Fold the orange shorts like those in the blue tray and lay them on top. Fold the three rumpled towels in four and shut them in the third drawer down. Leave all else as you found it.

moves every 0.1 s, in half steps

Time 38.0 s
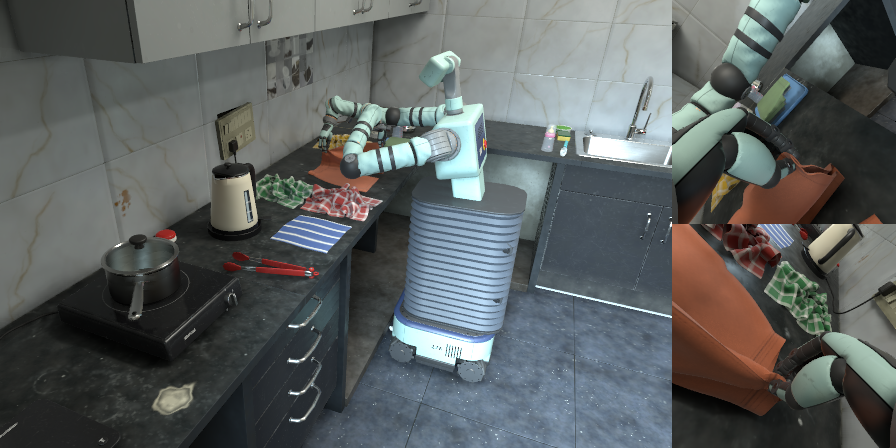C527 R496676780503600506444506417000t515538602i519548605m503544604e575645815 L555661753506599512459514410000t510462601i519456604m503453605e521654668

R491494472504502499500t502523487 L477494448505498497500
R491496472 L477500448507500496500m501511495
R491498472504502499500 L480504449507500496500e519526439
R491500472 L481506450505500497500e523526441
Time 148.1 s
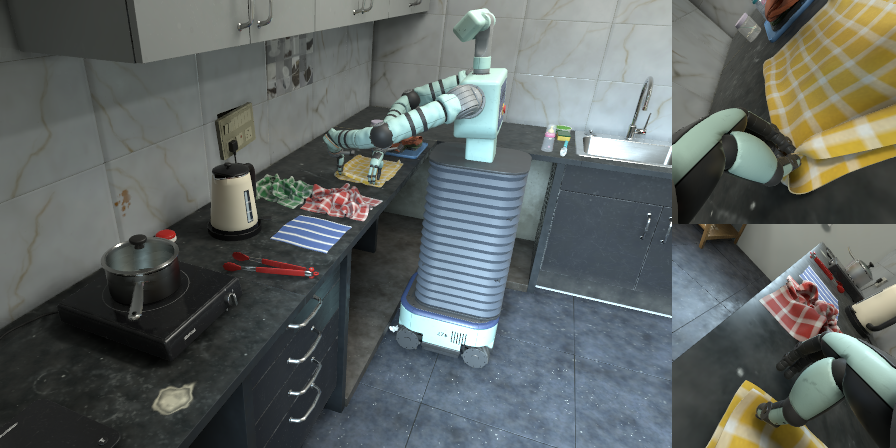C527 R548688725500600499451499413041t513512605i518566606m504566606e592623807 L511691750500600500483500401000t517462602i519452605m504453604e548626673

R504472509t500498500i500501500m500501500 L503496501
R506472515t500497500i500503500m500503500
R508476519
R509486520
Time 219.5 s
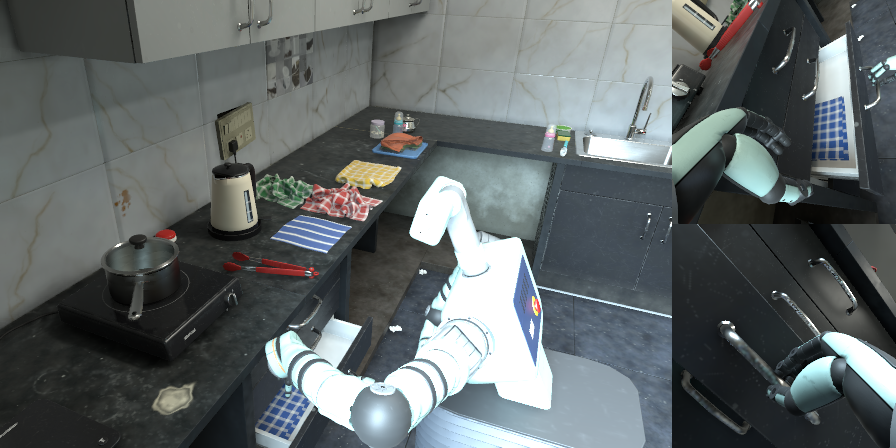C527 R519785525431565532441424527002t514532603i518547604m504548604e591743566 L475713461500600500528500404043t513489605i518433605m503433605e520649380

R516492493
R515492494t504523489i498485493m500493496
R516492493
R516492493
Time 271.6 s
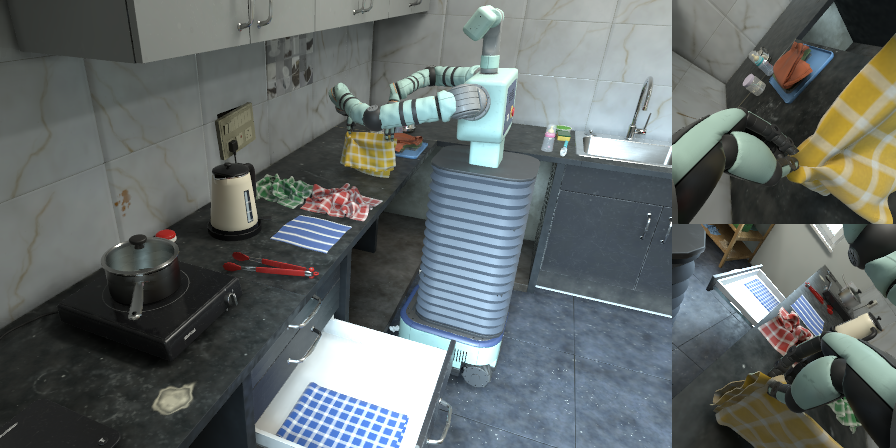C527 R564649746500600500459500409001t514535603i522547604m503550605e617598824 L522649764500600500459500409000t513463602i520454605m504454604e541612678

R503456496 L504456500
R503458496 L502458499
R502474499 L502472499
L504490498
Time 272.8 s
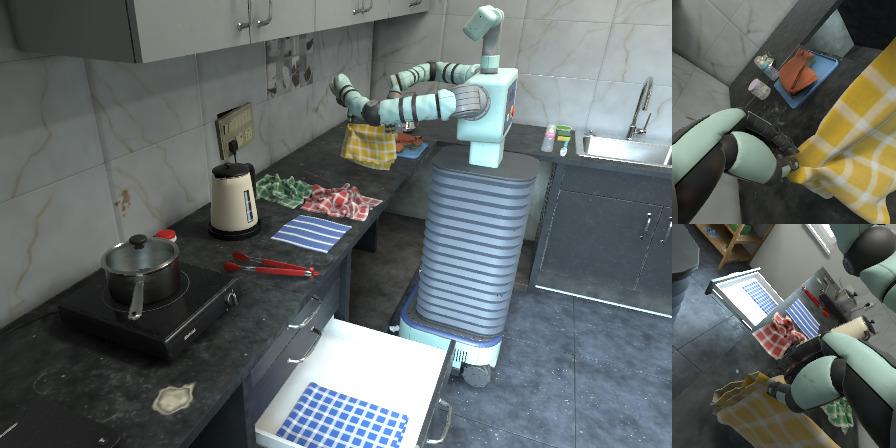C527 R564642746500600500459500409001t514535603i522547604m503550605e617594825 L522641764500600500459500409000t513463602i520454605m504454604e540608678

hold
hold
hold
hold
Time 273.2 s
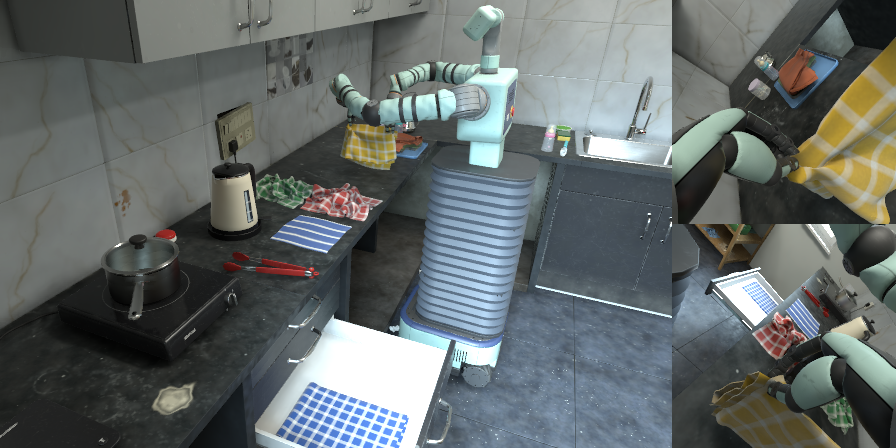C527 R564642746500600500459500409001t514535603i522547604m503550605e617594825 L522641764500600500459500409000t513463602i520454605m504454604e540608678

hold
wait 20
B498501500
B492505500
R505496496 B484509500
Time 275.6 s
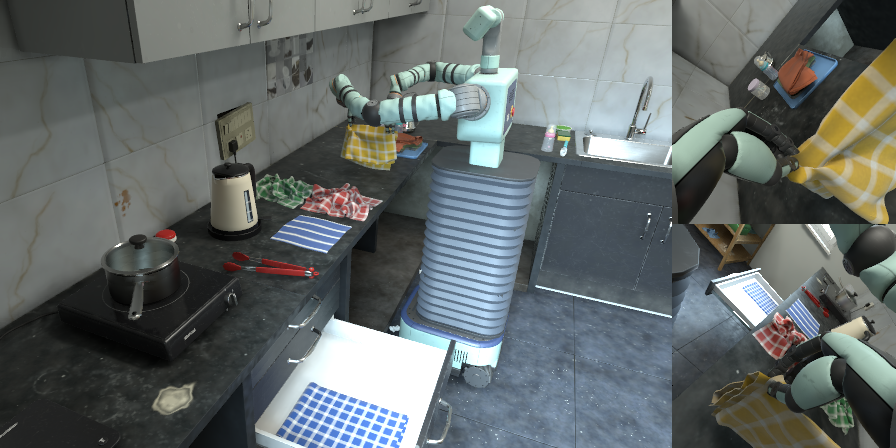C527 R565642745500600500459500409001t514535603i522547604m503550605e618593823 L523642764500600500459500409000t513463602i520454605m504454604e541608677

B475513500
B468518501
B461522501
B455525500
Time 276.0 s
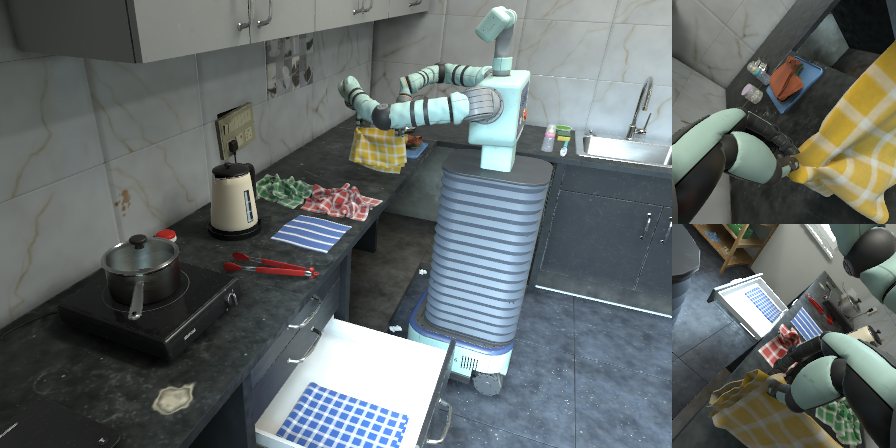C527 R574642731500600500459500409001t514535603i522547604m503550605e626593810 L532641750500600500460500408000t513463602i520454605m504454604e550608663

B450527500
B446530501
B444531501
B442532501
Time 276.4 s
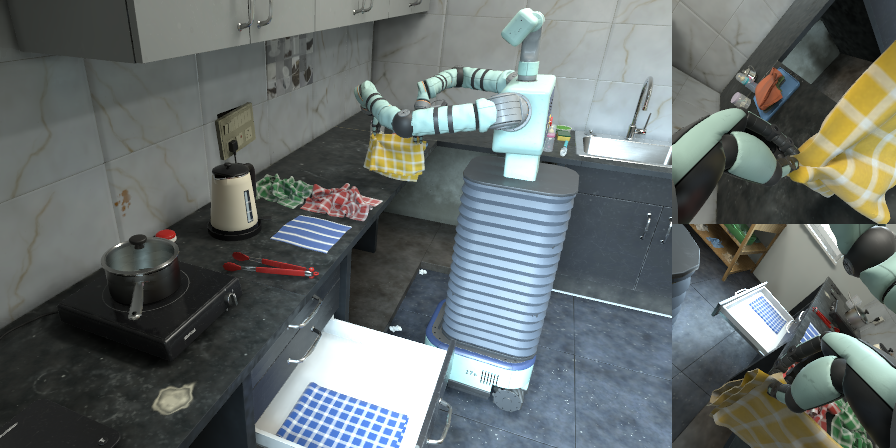C527 R590642709500600500460500408001t514535603i522547604m503550605e642593788 L548641728500600500460500408000t513463602i520454605m504454604e565608641

B441533501
B441533501
B443531500
B447530500
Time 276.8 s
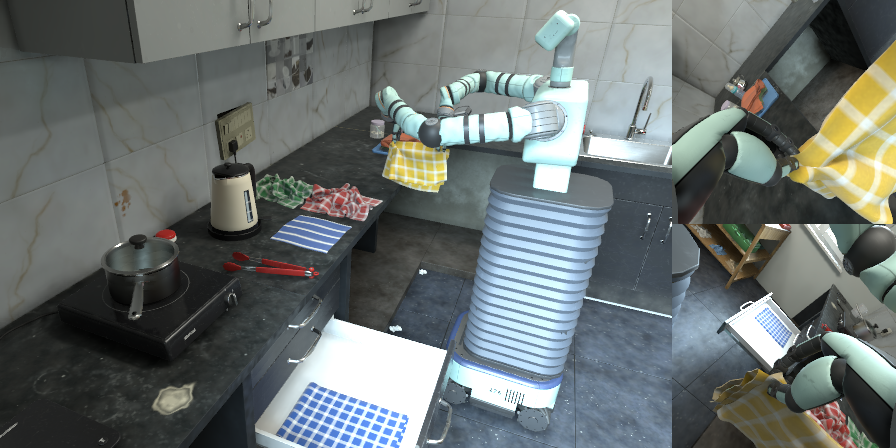C527 R607642684500600500460500408001t514535603i522547604m503550605e659593764 L565641702500600500460500408000t513463602i520454605m504454604e583608617

Ri495484493 B451528501
B456524501
Ri496484492 B461521500
Rt504525487i498483492 B468518500
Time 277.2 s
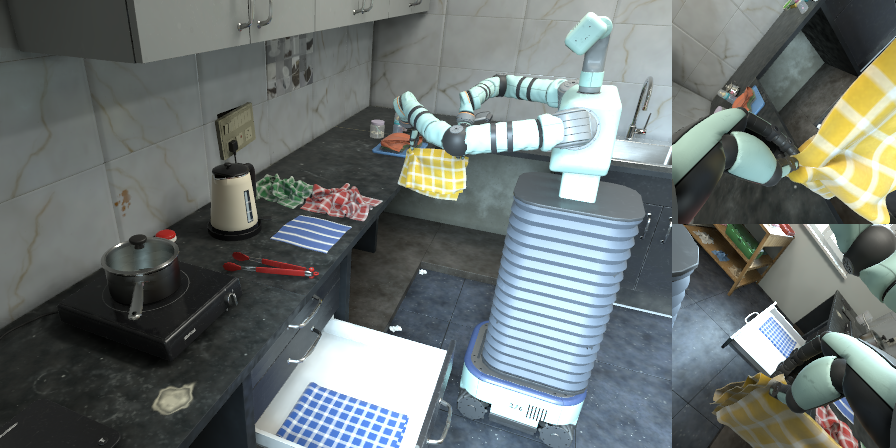C527 R620642665500600500460500408000t512536602i517547605m503550605e672594745 L578641683500600500460500408000t513463602i520454605m504454604e596608598

B476514501
B484509501
Rm501489495 B492504500
B498503500
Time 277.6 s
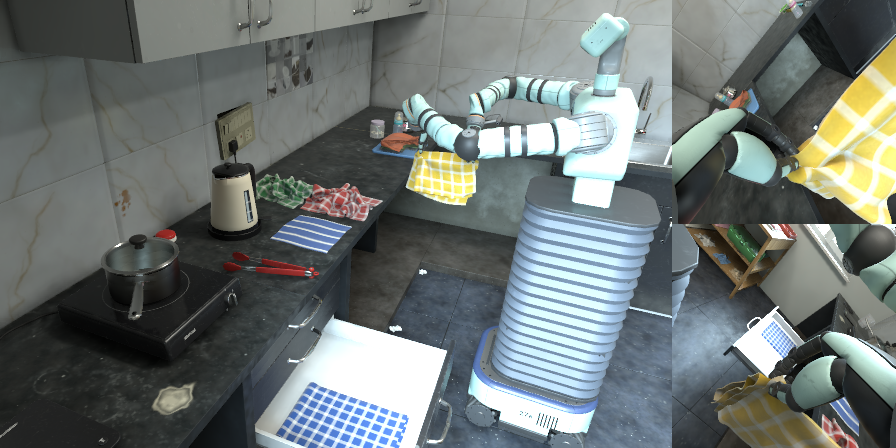C527 R625642657500600500460500408000t513536603i520547605m503551605e676594737 L583641675500600500460500408000t513463602i520454605m504454604e601608591

B500508500
B500515500
B500522500
B500529500
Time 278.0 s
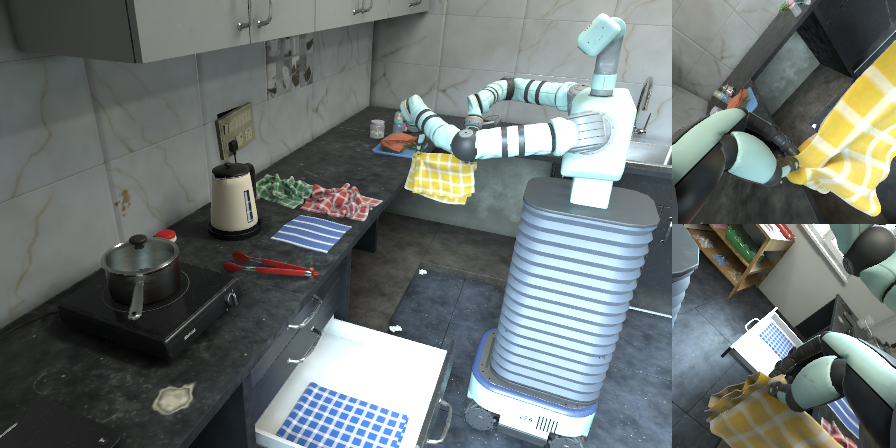C527 R622642654500600500460499408000t513536603i520547605m504551605e674593732 L580641672500600499460499408000t513463602i520454605m504454604e598608585

B500537501
B500543501
B500548501
B500554501
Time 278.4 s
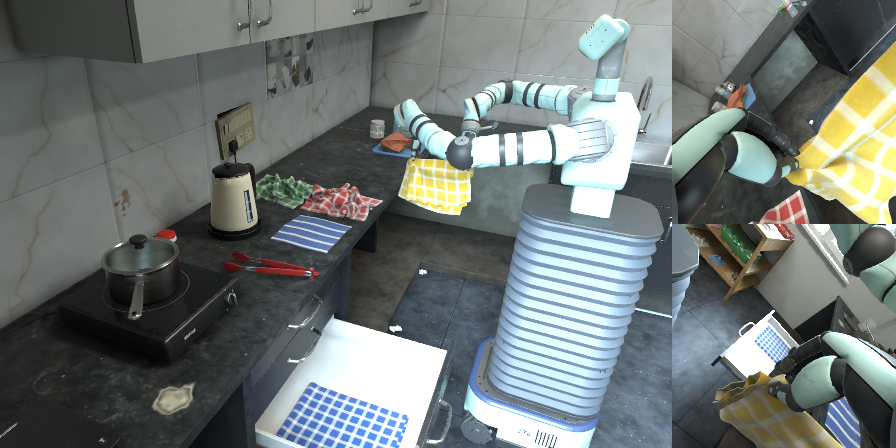C527 R614642635500600500460500408000t513536603i520547605m504551605e665593715 L572641654500600500461500408000t513463602i520454605m504454604e590608568

B500558501
B499562501
B499565501
B500568501
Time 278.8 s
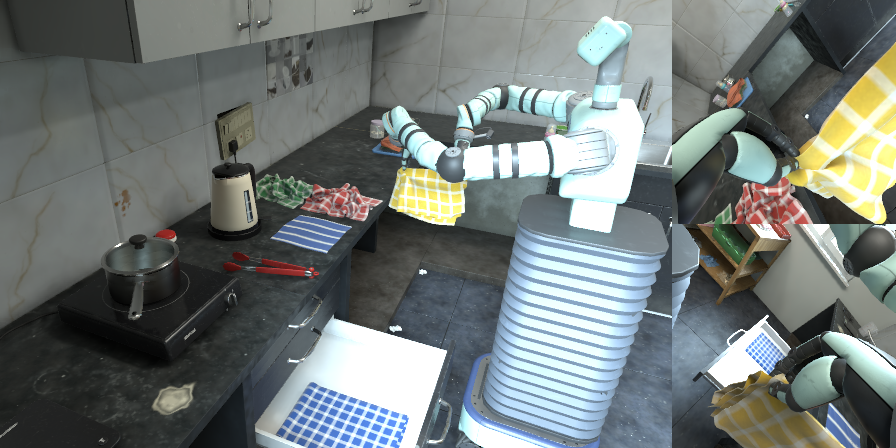C527 R602642610500600500461500408000t513536603i520547605m504551605e653593690 L560641628500600500461500408000t513463602i520454605m504454604e579608542

B500569501
B499570501
B499570502
B500569502
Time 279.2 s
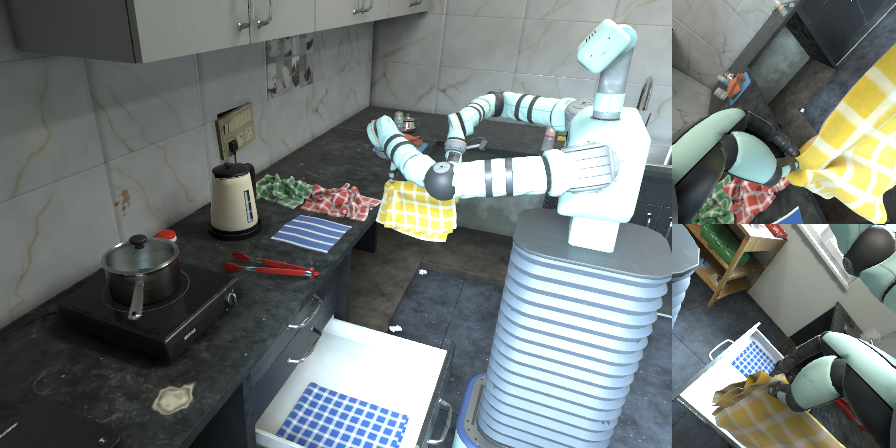C527 R589642581500600500461500408000t513536603i520547605m504551605e640594661 L547641599500600500461500408000t513463602i520454605m504454604e566608514

B500566501
B499564501
B499561501
B500557501
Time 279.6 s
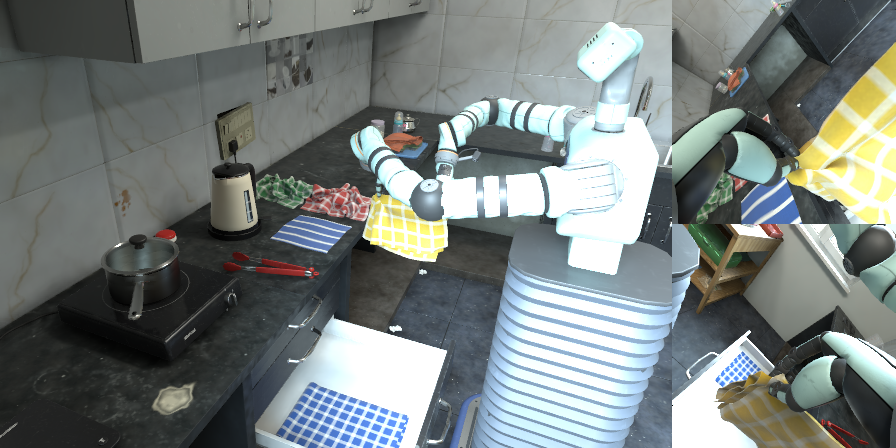C527 R576642555500600500461500408000t513536603i520547605m504551605e627593635 L534641572500600500461500408000t513463602i520454605m504454604e554608487

B500551501
B500546501
B500540501
B500533500
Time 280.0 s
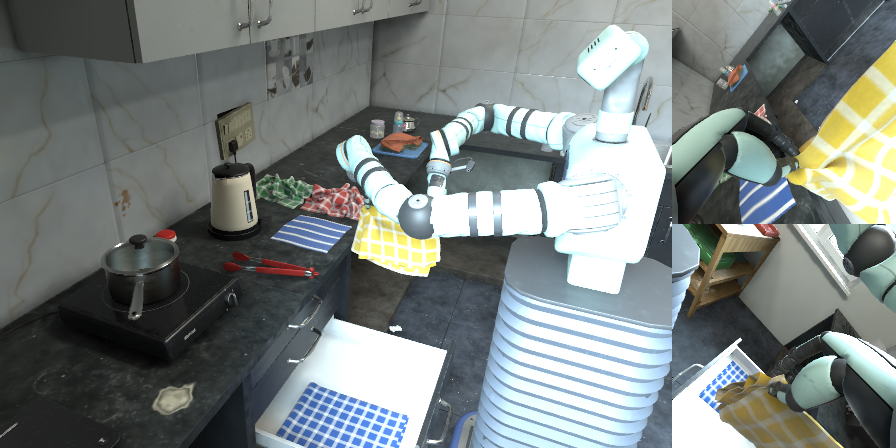C527 R567642535500600500462500408000t513536603i520547605m504551605e618593616 L525641553500600500462500408000t513463602i520454605m504454604e545608468

B499526500
B499520501
B500512500
B500505500
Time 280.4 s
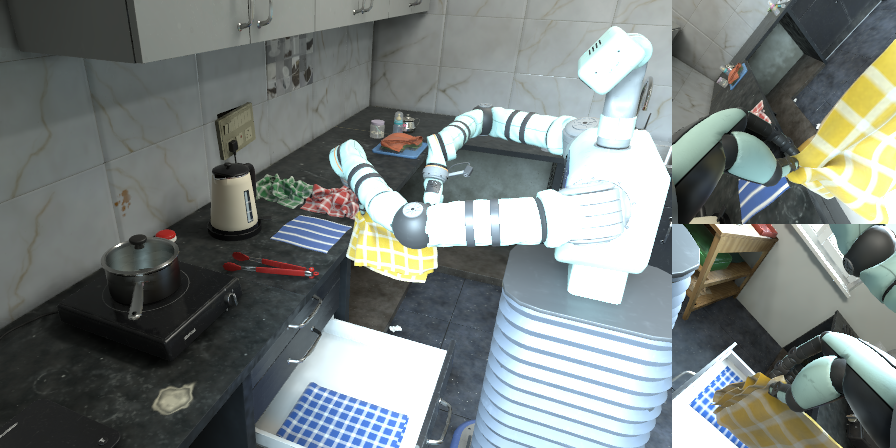C527 R564642526500600500462500408000t513536603i520547605m504551605e615593608 L522641544500600500462500408000t513463602i520454605m504454604e541608460

hold
hold
hold
hold
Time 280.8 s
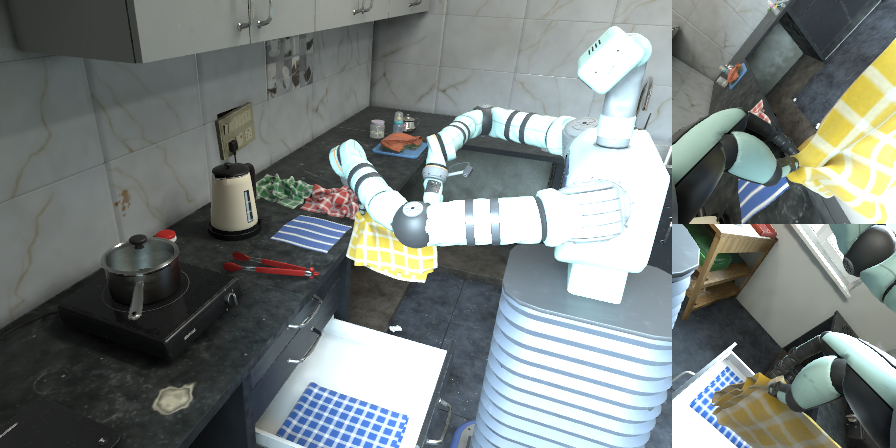C527 R564642527500600500462500408000t513536603i520547605m504551605e614593607 L522641545500600500462500408000t513463602i520454605m504454604e541608459

hold
hold
hold
hold
